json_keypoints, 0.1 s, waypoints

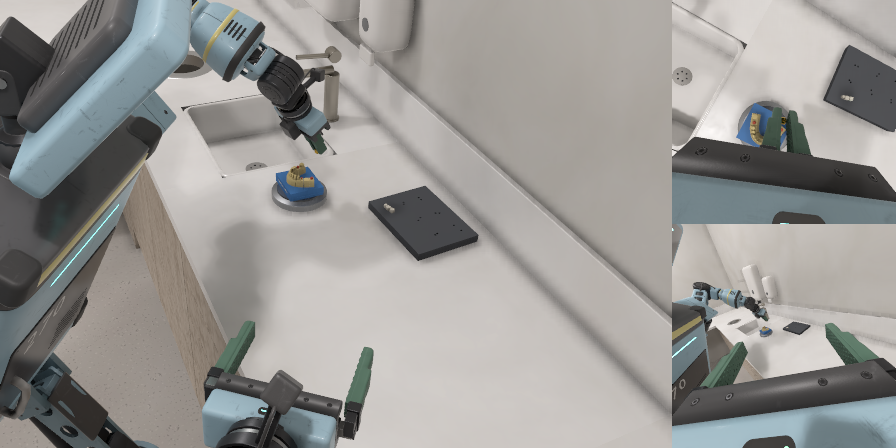R 488 -151 400, 3 100 -7, 100 -3 1, 110. L 302 654 133, 28 39 -88, 81 -59 0, 9. Base. Camera 604 -612 917, -16 78 -61, 97 23 5
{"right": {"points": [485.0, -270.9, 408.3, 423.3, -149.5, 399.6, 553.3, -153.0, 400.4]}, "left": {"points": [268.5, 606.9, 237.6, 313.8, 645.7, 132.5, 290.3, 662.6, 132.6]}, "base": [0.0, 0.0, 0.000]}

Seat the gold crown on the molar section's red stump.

{"right": {"points": [484.4, -270.8, 408.6, 422.9, -149.3, 399.8, 552.8, -153.0, 400.6]}, "left": {"points": [230.7, 618.5, 224.0, 273.0, 659.0, 118.8, 257.1, 671.1, 118.9]}, "base": [-0.6, 0.3, 0.000]}
